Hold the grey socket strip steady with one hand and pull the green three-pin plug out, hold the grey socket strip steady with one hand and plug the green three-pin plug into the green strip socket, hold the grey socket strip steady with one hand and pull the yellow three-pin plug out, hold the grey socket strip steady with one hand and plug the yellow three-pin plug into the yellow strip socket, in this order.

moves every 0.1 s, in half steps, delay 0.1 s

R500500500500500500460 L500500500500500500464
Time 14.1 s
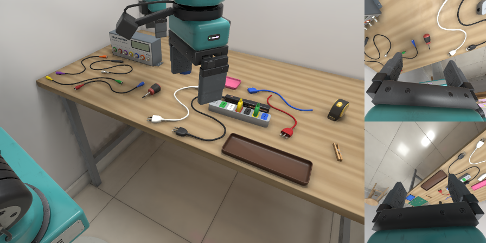C540 R505556338501600500458501591094 L476581468500600500541500409094

R509506512500492500460 L510504494499504497500
R524514531503478499460 L527508485499508493500
R538524551504464500467 L542514477501514489500
R550532566506454501500 L553518470501518487500
R557536575507448499500 L560522465500520484500
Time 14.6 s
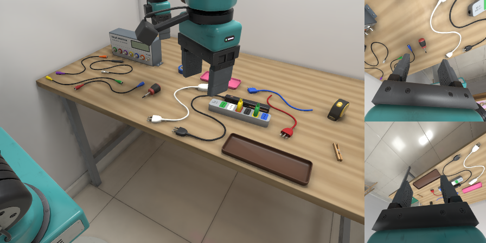C540 R512560347500600502441499580059 L483584465506600500534498406060

R559536576507446499500 L562522461498522483500
R557536575507446499500 L561522463500522484500
R559538576507446499500 L563522464500522484500
R558536573507446499500 L561520463499520481500
R559536576507446499500 L561524463499520481500
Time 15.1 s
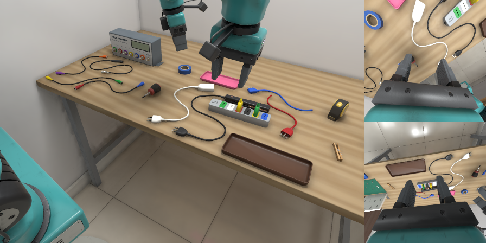C540 R528570367497600507409495540048 L500590454520598496513494401058

R555536574508448498500 L560520465500522484500
R557540575508446498500 L561522463500522484500
R554538573507448499500 L559522464500520484500
R555542574507446499500 L560524465500520484500
R555542571507446499500 L559524464498520483500
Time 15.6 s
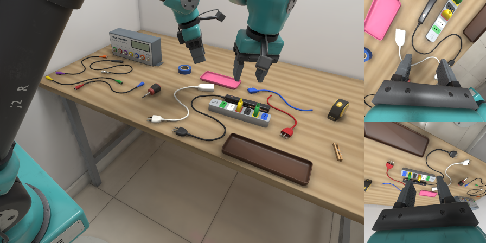C540 R543581388492599511401494490048 L517596444534594491492493401058

R554546568507448499500 L559526464498520483500
R552552567507448499500 L558528466501522482500
R549556564507448499500 L555532466501522482500
R543564558507448499500 L551538469500520484500
R538574551508446498500 L546546470500520484500
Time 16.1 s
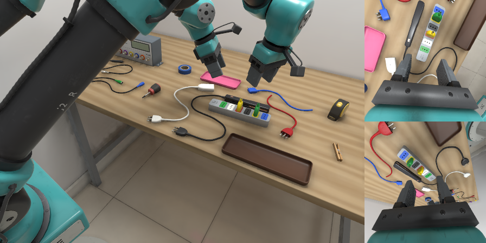C540 R558595406486598512419495442048 L533604434546587482471495404058

R531576540507450499500 L539548476500520484500
R525570530505458498500 L528546481499518486500
R517560523505466498500 L521540486499514490500
R511548517504472500500 L516532491499510493500
R507532508503482499500 L510522494499506493500
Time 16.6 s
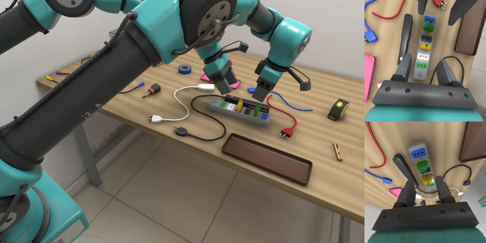C540 R565613415482598510449499414048 L541616429552581474456499410058

R504512502501492498500
hold
hold
R500502500 L501504498
R497516501 L511520492
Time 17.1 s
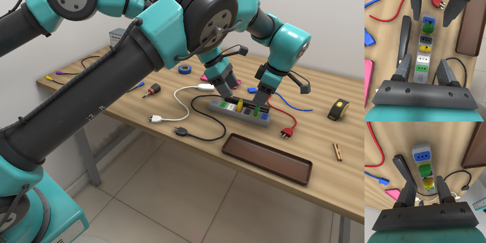C540 R566616416481598510454500411048 L542618428554580473454500411058

R496532500 L523540487499502502500
R495540502 L532552483
R496540503 L532554483
R496538503 L529550484
R496534503 L525542488
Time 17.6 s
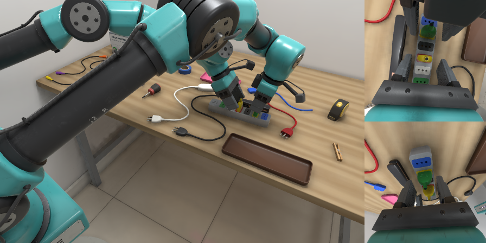C540 R565625416481598510454500411048 L549630424553580472453499412058

R497524501 L519532490
R497516501 L513522493
R497510501 L506512497
hold
hold
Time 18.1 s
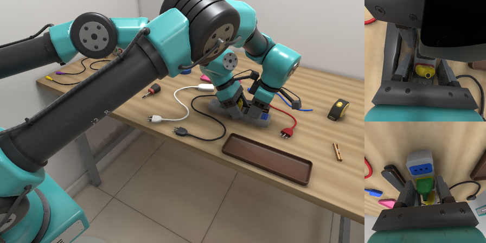C540 R564631417481598510454500411048 L553636423553580472454499411058

hold
R502500501500500500460 L500500500500500500460
R502500501500500500460 L500500500500500500460
R500500500500500500460 L500500500500500500460
R500500500500500500464 L500500500500500500460
L499500497500500500490
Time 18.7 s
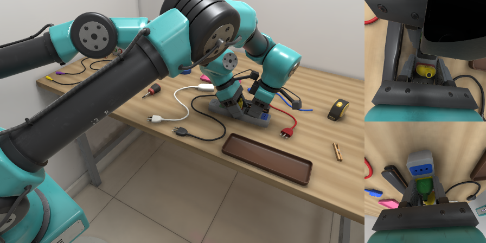C540 R564631416481598510454500411034 L553636423553580472454500411045

L499500497500500500490
L499500497500502500490
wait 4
R499498502 L500512500
R499494502 L500524500501500503500
R499488502 L500530500
R499482502 L501534498
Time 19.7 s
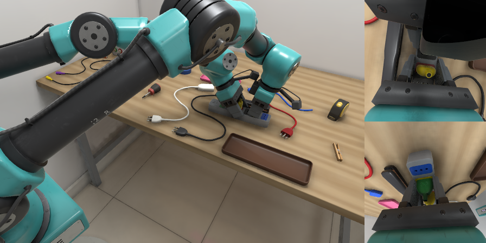C540 R564631416482598509454500411034 L553636423553580472454500411045

R499474502
R500468500
R500466500
R501474503
R501484503
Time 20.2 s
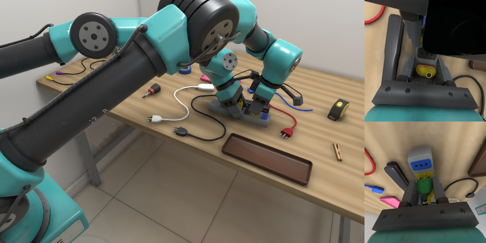C540 R564626416482598510454500411034 L553636423553580472454500411045

R500488500 L498532499
R501490498 L498520499
R500494500 L499506497500502500500
L499502497
R500498500
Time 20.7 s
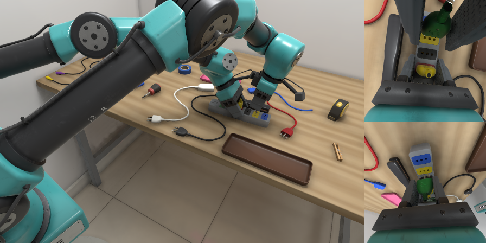C540 R564623417481598510454500411034 L553636423553580472454500411045

L502502501
hold
hold
L500502500500498500513
hold
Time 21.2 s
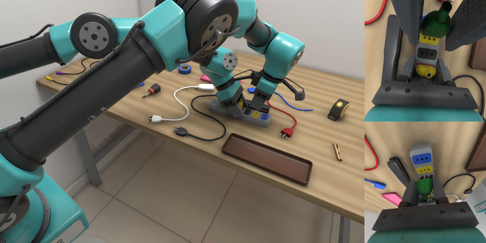C540 R564622417481598510454500411034 L553636422553580472453500412045

L500502500500500500500
hold
R500496500 L496500503
R497480501 L484500509
R489462503 L468498517
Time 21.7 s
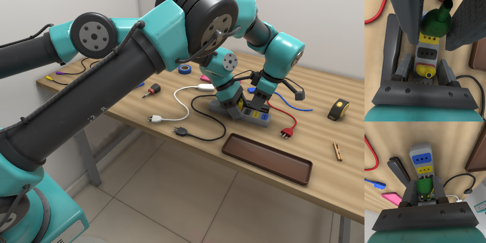C540 R564622417481598510454500411034 L552637423553580472454500411058

R474454511 L453498522
R458458518 L443500528
R446470527 L440500531
R442486530 L441500532
R437496532 L446500527
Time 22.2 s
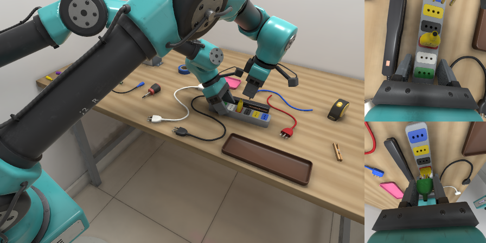C540 R557613420482598510454500411034 L541636428553580472454500411058

R437506532499502502500 L453500524
R442520530 L463500518
R452532526 L471500516
R469542515 L484502509
R484542507
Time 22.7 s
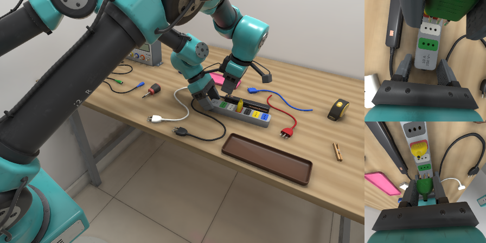C540 R540616429481598509453499412034 L528637435553580472454500411058

R495526502 L501500498
hold
R500500500
hold
R500502500 L500500500500500500460
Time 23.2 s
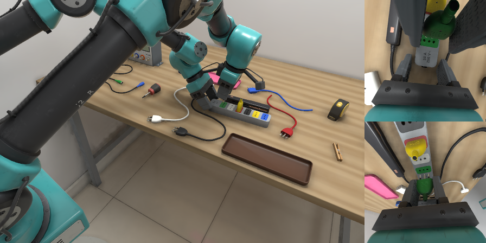C540 R538622430481598510453500412034 L527636436553580472454500411058

R500510500 L500500500500500500460
R499518502 L500500500500500500460
R497514501 L500500500500500500460
L500500500500500500490
R500500500 L500500500500500500490
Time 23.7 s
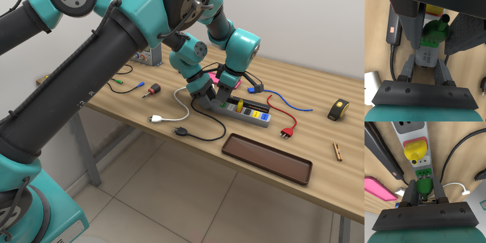C540 R537624430481598510453500412034 L527636436553580472454500411044

L500500500500500500490
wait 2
R500504500
R502506501499500497500
R502508501
R499508502
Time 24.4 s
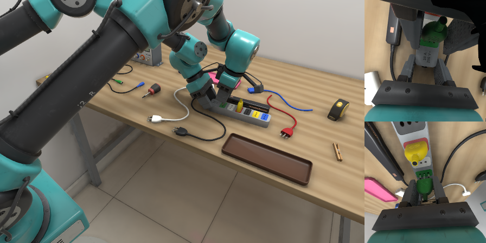C540 R538625430482598509453500411034 L527636436553580472454500411044

R500510500
R500510500
hold
R500502500
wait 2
R500510500 L500502500
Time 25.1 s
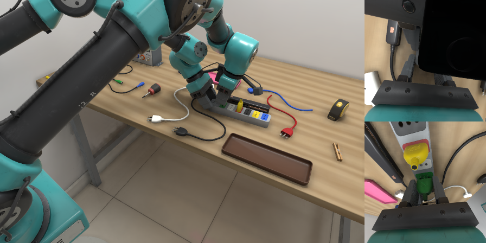C540 R538627430482598509453500412034 L527636435553580472454500411044

R500520500 L500504500500500500500
R500528500
R500530500 L500506500
R500530500 L500508500
R500536500
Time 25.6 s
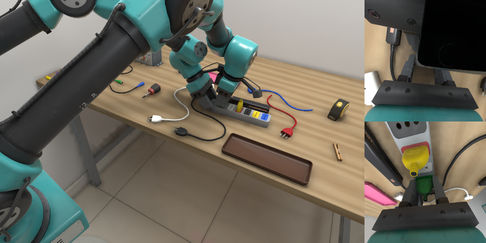C540 R538630430482598509453500412034 L527636435553580472454500411044

L500510500
R500526500 L500512500
R500516500 L500514500
R500504500 L500516500501500503500
R500496500
R500492500
L500510500
R500494500 L500506500501500503500
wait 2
R500496500500498500514 L500506500500500500514
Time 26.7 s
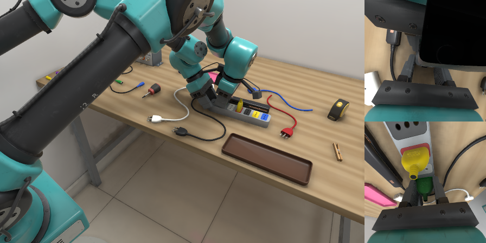C540 R538631430482598509453500412034 L527636436553580472453500412044

hold
hold
hold
R510500494
R531496485
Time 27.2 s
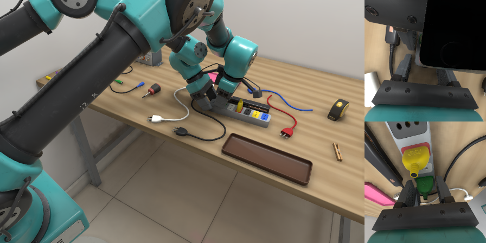C540 R538630430482598509454500411048 L527637436553580472453500412058

R547496478 L516498491
R551502473 L546496475
R545506477 L562494466499500497500
R534506484 L561496467
R517502493 L544496478
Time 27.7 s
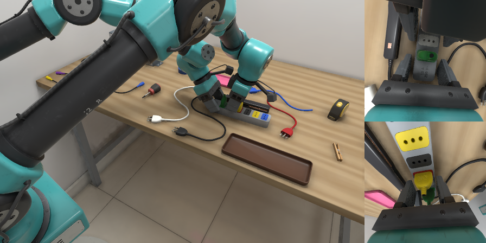C540 R548630425482598509454500411048 L534637432553580471453500412058

R506502497 L518500492
L504500497
hold
hold
R498498499500502500460 L500500500500500500460
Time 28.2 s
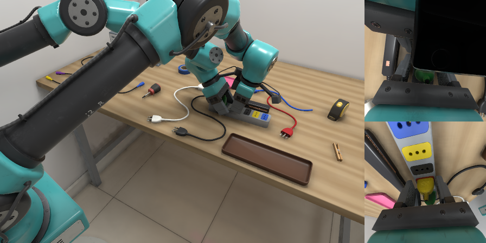C540 R551631424482598509454500411048 L541636428554579471453500412058

R497498496500502500460 L500500500500500500460
R499498497500500500460 L500500500500500500460
R500500500500500500465 L500500500500500500460
L500500500500500500490
L500500500500500500490
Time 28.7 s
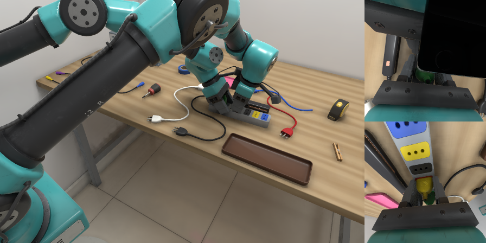C540 R550630423482598509453500412034 L541636428554579472453500411045

L500500500500500500490
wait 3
R500498500 L500514500
R500496500 L500528500
R500490500 L500534500499500502500
R500482500 L500538500
R500476500 L500540500
R500470500
R500468500
R500472500
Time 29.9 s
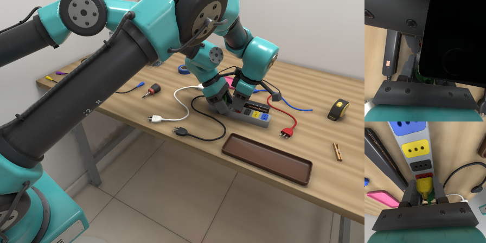C540 R550628423483598510453500412034 L541636428554579471453500411045

R500484500
R502488501 L500536500
R502490501 L500522500
R500492500 L500506500500500500500
L500504500
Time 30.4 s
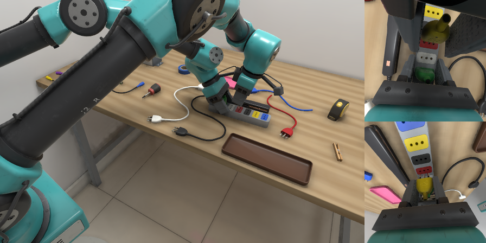C540 R550623423482598509453500412034 L541636428554579471453500411045

L500502500
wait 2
R520494493
R540490481
R554496473
R557506472
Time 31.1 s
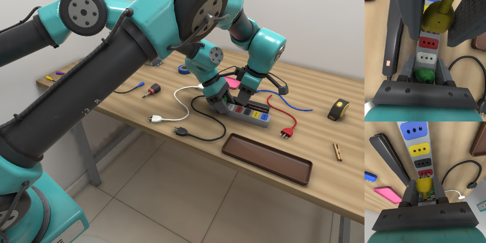C540 R553621422482598509453500412034 L541636428554579471453500412045

R541514479
R519520490
R506514497
hold
hold
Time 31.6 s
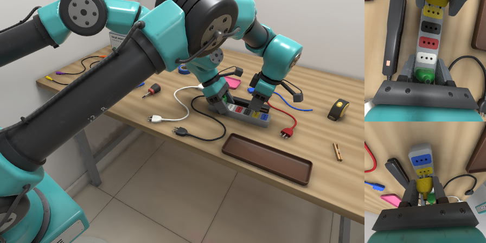C540 R563624417482598509453500412034 L541636428554580472453500412045

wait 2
R501504498
R501506498
R500508500
R500510500
R500512500
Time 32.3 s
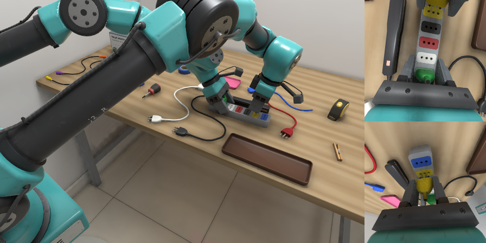C540 R564625416482598509453500412034 L541636428553580472453500412045

R500508500
hold
hold
R500510500
R500520500 L500504500
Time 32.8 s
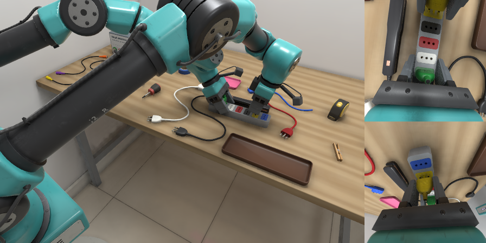C540 R564627416482598509453500412034 L541636428554580472454500411045

R500526500
R500530500 L500506500
R500530500 L501508498
R498534499 L500510500
R498530499
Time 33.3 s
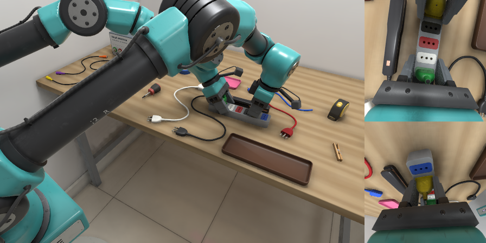C540 R564630416482598509453500412034 L541636428554579472454500411045

R500526500 L500512500
R500514500 L500514500500500500500
R500502500 L500516500
R500496500
R500492500
L500512500
R500494500 L500506500
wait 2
R500496500500500500514 L500506500500500500513
